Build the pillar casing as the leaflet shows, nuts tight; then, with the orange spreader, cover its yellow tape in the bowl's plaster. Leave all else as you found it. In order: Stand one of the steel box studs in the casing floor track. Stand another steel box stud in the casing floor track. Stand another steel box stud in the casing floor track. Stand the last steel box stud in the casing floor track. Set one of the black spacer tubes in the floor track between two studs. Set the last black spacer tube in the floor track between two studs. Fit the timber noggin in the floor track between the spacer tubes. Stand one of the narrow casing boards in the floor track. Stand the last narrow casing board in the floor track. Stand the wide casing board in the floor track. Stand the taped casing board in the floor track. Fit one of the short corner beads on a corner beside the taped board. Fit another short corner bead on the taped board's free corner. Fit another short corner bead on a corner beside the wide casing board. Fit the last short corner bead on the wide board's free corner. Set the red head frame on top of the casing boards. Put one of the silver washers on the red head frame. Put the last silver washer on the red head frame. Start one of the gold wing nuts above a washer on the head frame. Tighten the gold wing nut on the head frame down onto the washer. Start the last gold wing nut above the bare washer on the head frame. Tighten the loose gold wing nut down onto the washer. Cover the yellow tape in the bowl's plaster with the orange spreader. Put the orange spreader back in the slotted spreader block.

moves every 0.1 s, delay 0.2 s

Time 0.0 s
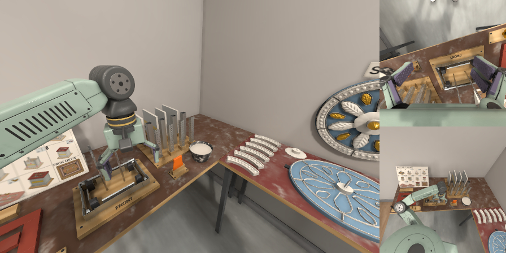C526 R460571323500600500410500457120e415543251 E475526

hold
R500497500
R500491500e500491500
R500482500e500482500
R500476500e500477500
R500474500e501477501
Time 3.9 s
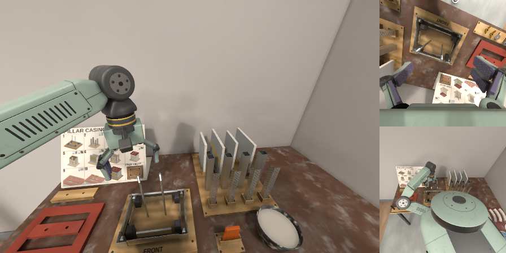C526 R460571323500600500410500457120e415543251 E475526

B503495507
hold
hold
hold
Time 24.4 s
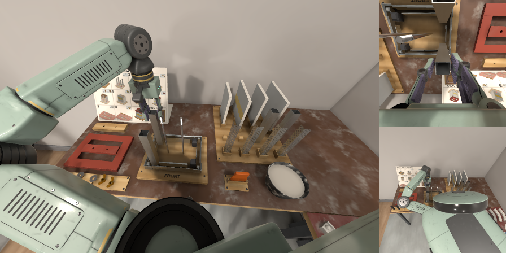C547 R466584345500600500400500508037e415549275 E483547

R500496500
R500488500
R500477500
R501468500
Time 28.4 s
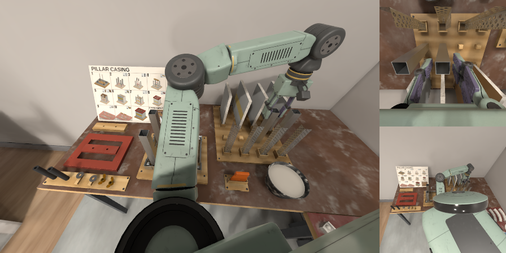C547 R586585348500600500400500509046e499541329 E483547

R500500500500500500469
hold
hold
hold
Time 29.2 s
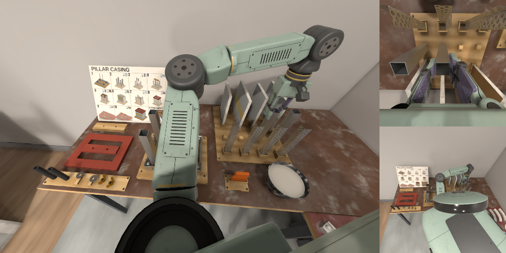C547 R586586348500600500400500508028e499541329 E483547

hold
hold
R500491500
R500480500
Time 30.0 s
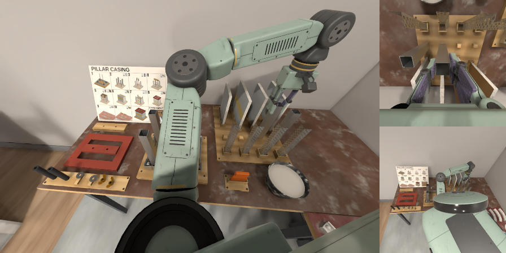C547 R586576348500600500400500508027e500538327 E483547

R462493503
R451498502e453497495
R444500501e447498492
R443500500
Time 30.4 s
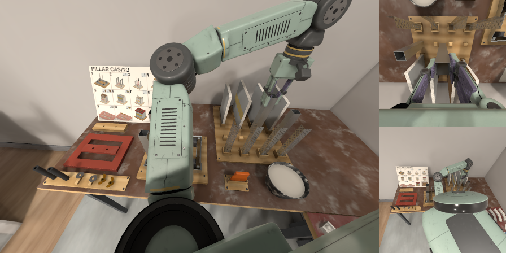C547 R574569349500600501400500508027e493534326 E483547

R443500497
R443500494
R444499487
R448499481
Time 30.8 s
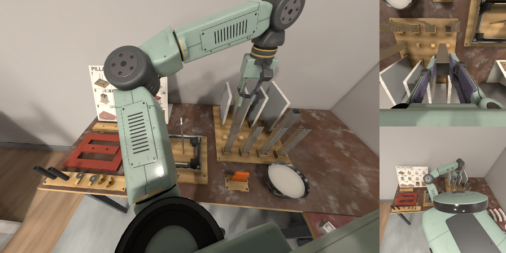C547 R553569348501600501400501508027e470535321 E483547

R452500474
R455500468e458506473
R458500463e460506470
R461500461e463508470
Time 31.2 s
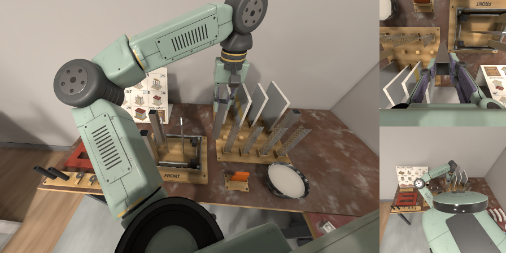C547 R528569339501600501400500508027e449538312 E483547

R466502463e468510472
R472503467e474510476
R478504473e480508479
R484504479e484501478
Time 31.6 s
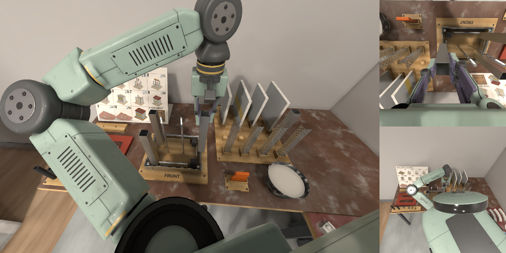C547 R512570323500600501400500508027e433541300 E483547

R490503486e489495479
R494502491e493493483
R497501496e496496491
hold
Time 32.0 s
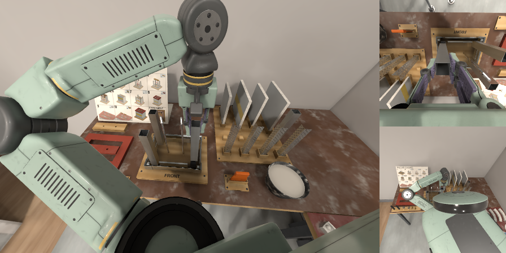C547 R506571315500600500400500508027e425542290 E483547

hold
hold
R500505500
R500511499
R500518500
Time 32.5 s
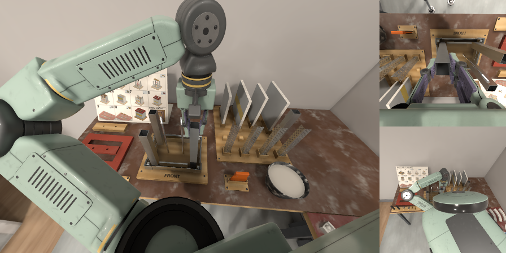C547 R505572315500600500400500508027e424541288 E483547

R500521500
R500520500
R500516500
R500510500
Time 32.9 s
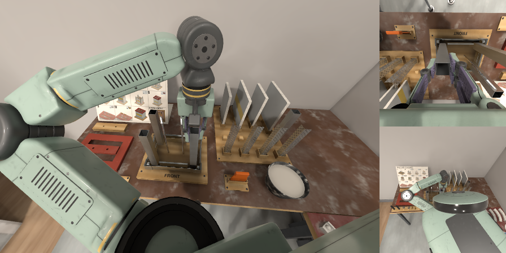C547 R505578315500600500400500508027e423545288 E483547

R500506500
hold
hold
R500500500
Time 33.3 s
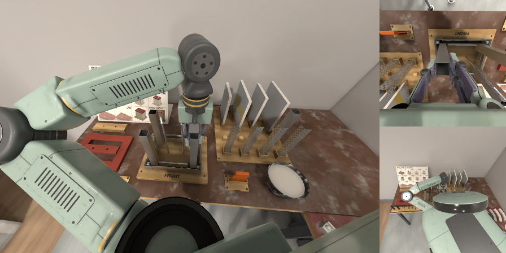C547 R505584315500600500400500508027e422547289 E483547

hold
R500500500499501500510
hold
R500500500500500500500
hold
R500499500
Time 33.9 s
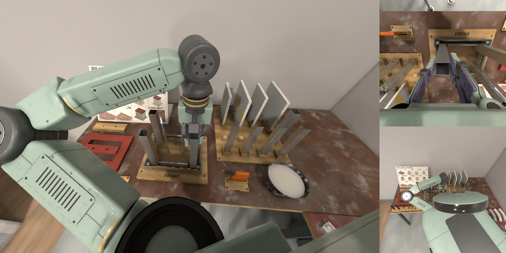C547 R505584315500600499400500509033e422548289 E483547

R500491500e501493497
R500480500
R500464500
R501455500500500500508
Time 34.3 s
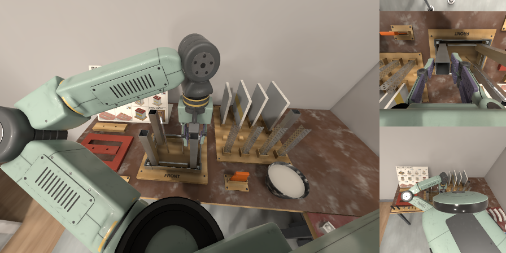C547 R505583315500600500400500508038e422547289 E483547

R505460501
R511473503e514480504
R524488508e520480512
R539499512e528480522
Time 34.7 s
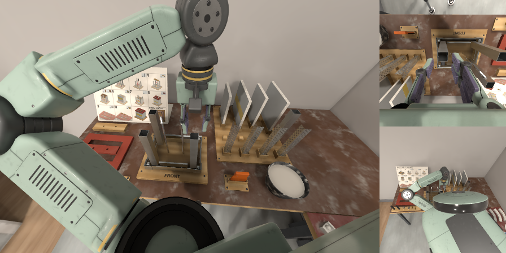C547 R505568315500600500400500508042e426539289 E483547

R550505516e537485534
R558506519e546494544
R561507520e552505551
R562508519e554506545
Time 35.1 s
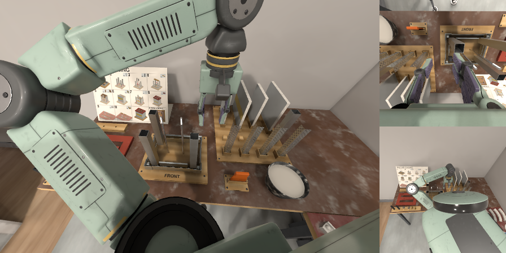C547 R521564320499600499400499508046e438531298 E483547

R562508519e556510541
R562508519e558510534
R561508519
R561508519
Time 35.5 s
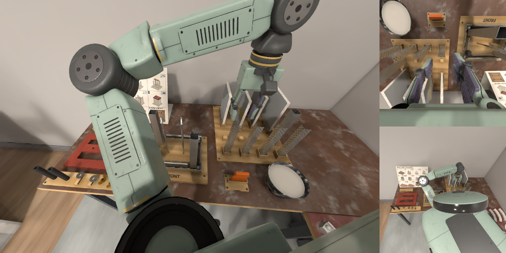C547 R544567327499600499400499508046e462533317 E483547

R561508519
R561508519
R561508519
R558508518
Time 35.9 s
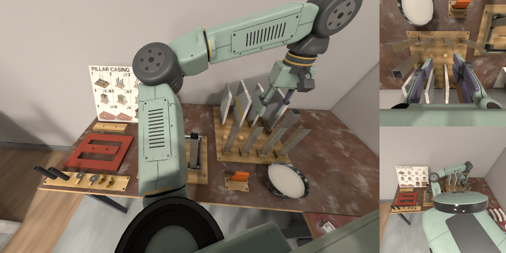C547 R573570336499600499400499508046e488534325 E483547

R552508516
R541506513
R529504510
R518503507
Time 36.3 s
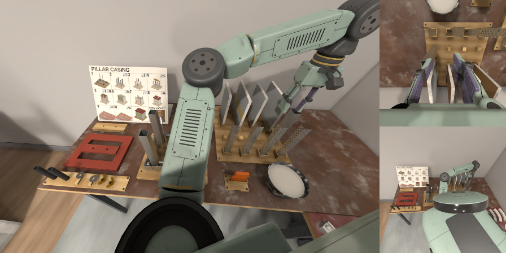C547 R597573343499600499400499508046e513537325 E483547

R509502503
hold
hold
hold
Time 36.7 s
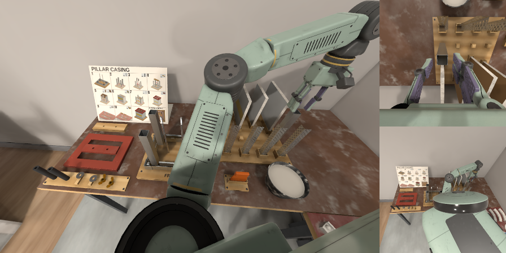C547 R606574346499600499400500508046e523539324 E483547

R500508501
R500516501
R500522501
R500523500
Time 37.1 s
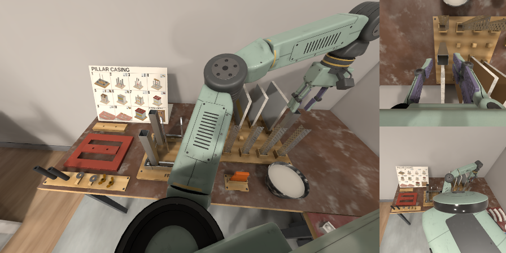C547 R606575346500600500400500508046e522539324 E483547

R500519500
R500511500
R500505500
hold
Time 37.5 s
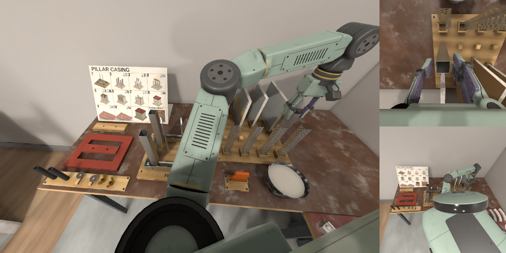C547 R606585346500600500400500508046e520543326 E483547

hold
R500500500500500500469
hold
hold
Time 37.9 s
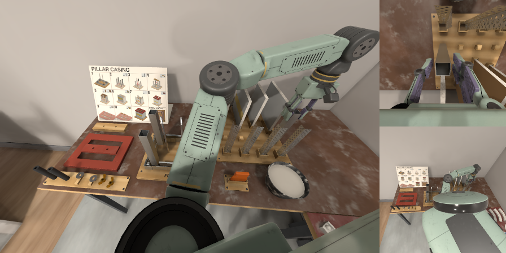C547 R606586346500600500400500508046e520544327 E483547

hold
hold
hold
hold
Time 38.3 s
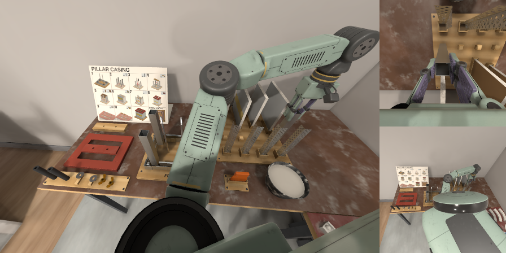C547 R606586346500600500400500508028e520544327 E483547

hold
hold
hold
R500491500
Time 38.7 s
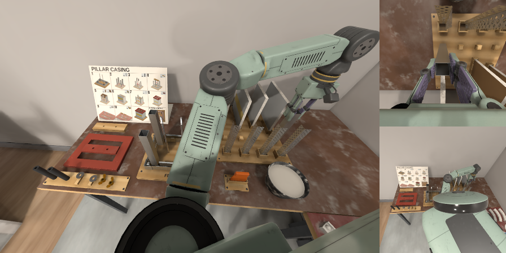C547 R606586346500600500400500508027e520544327 E483547

R500481500
R499469499
R497463499
R490470500
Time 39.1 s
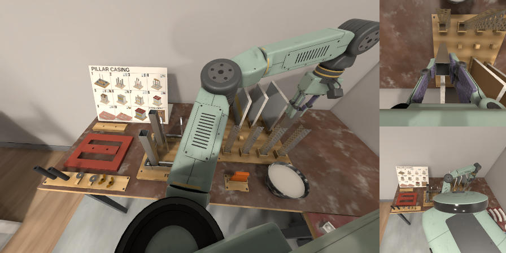C547 R606582346500600500400500508027e521542326 E483547

R481483501
R466492503
R455497503
R448499503
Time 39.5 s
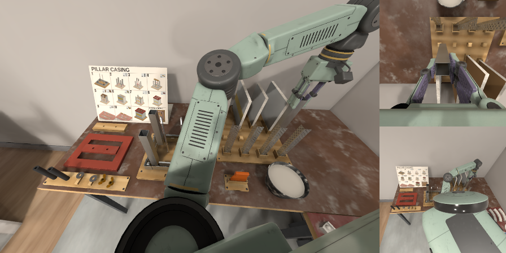C547 R602570346500600500400500508027e519537324 E483547

R446500502e446497502
R446500501e447497498
R447500501
R446500501
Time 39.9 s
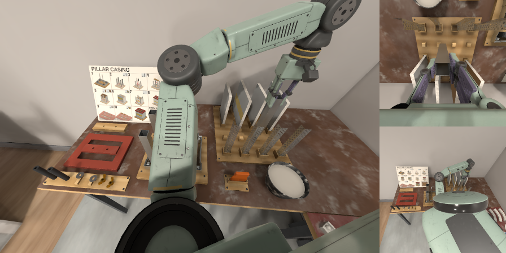C547 R578570347501600501400500508027e497535326 E483547

R446500501
R446500499
R446500497
R446500496
